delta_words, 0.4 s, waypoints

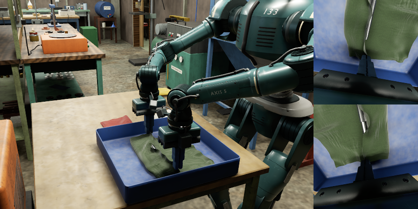R -21 470 929, 0 100 1, -92 0 -40, 2. L 69 469 708, 0 100 -1, 93 0 38, 2. Base. Camera 518, 1 37 93, 100 -2 0

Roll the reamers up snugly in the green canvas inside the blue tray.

R right 1 away 1 tipaway 0 open 1 L right 1 tipaway 0 open 1 B500500500
